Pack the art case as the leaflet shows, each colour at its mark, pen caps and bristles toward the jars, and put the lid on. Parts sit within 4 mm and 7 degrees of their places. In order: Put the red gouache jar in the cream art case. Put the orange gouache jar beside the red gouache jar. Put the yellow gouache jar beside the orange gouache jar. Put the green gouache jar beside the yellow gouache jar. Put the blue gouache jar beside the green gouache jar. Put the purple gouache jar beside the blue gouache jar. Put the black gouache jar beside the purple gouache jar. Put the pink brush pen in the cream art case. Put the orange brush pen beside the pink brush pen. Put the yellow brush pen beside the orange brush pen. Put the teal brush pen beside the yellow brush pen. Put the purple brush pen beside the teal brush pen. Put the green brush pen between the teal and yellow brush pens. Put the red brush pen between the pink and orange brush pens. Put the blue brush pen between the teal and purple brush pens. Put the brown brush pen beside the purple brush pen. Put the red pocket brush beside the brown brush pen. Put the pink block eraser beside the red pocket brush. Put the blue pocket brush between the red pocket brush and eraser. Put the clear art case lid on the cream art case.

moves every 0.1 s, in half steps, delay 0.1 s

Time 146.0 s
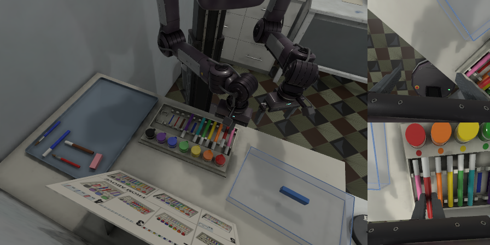C555 R544655351498600495408500540011e491610425 L585646359500600500402500479110e589609447

R500528503
R500522503
R501516504
R502514506503500498500
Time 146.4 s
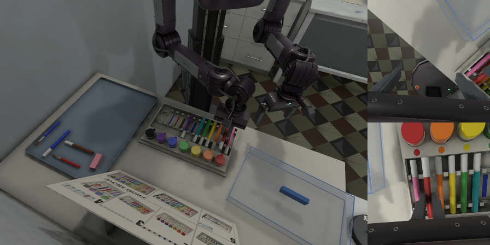C555 R544660352496600492408500540011e487610424 L585646359500600500402500479110e589609447

R501510504508500497500
R500506503509498495500
R501508502508500497500
R500506500506500498500
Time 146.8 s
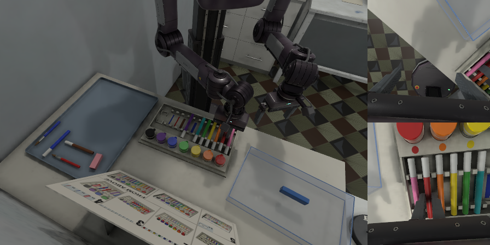C555 R544663352499600497408500539011e490610425 L585646359500600500402500479110e589609447

R500500500504500499514
R500500500502500499504
hold
R500494500
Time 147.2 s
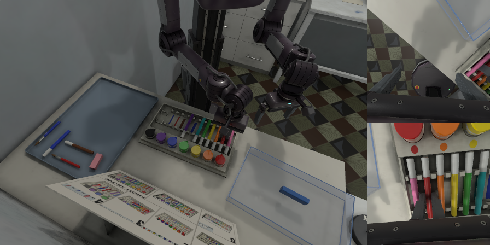C555 R544664352500600500408500539011e492610426 L585646359500600500402500479110e589609447

R500488500
R501476502
R497466502
R484462499
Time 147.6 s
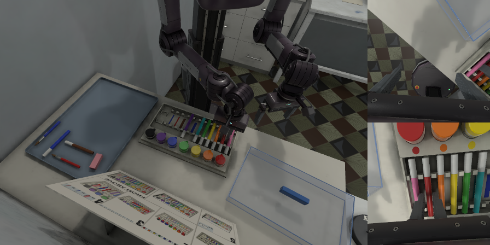C555 R544661352500600500408500539015e493610426 L585646359500600500402500479110e589609447

R468464494
R443474486e492500506
R422484477500502500509e488502507
R398492470e493502508
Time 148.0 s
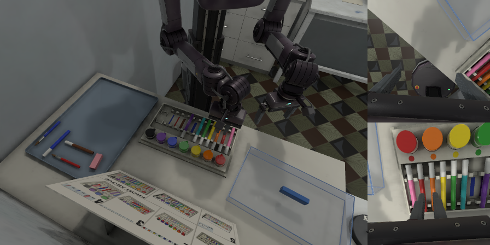C555 R537654350500600500408500539015e493610428 L585646359500600500402500479110e589609447

R385496465498502501500
R380498469
R380498472
R377500479500502500500
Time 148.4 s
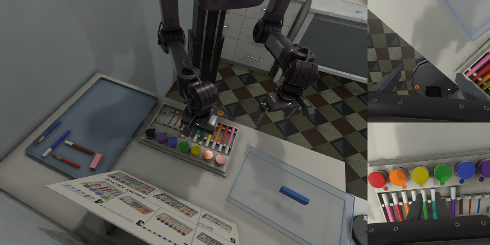C555 R513653343500600500409500541024e492610430 L585646359500600500402500479110e589609447

R378498486
R377498494
R377498504500502503500
R377498514
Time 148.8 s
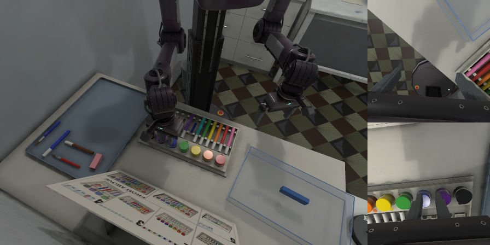C555 R485653339501600500409501541024e493610428 L585646359500600500402500479110e589609447

R376498520
R378498522500502500500
R378498522
R378498519500502503500e473496458
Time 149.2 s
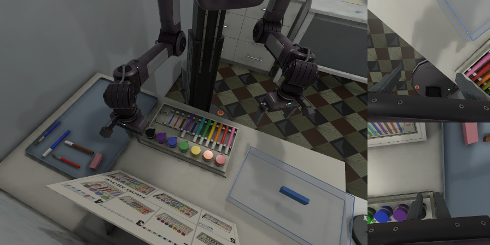C555 R457653343501600500410501543024e492610424 L585646359500600500402500479110e589609447

R377498512500502503500e461492447
R377498504e442486441
R376498500e424480445
R376496497498502501500e408474450
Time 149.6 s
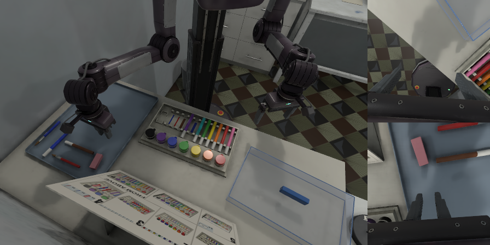C555 R430653346500600500410500544024e484608413 L585646359500600500402500479110e589609447

R377496494e395466460
R378496493498502501500e382454472
R386498497e381446486
R405502498501502502500e395444495
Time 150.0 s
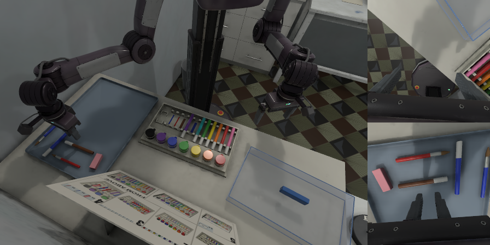C555 R402653344500600500411500545024e461600404 L585646359500600500402500479110e589609447

R429506500e420448498
R457506500498502501500
R481506502
R494504502
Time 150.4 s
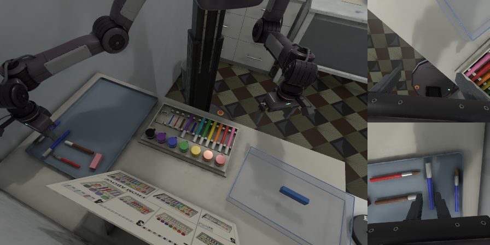C555 R385655343501600500411500546024e444590403 L584645359500600500402500479110e589609447

hold
hold
hold
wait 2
R505496504
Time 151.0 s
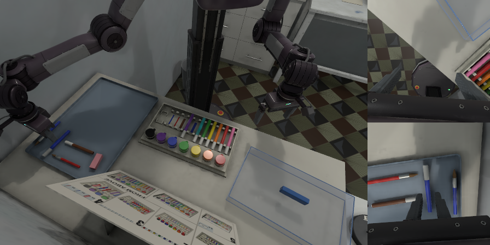C555 R384656343500600500411500546024e443589404 L585646359500600500402500479110e589609447

hold
hold
hold
R501502502
R502508503
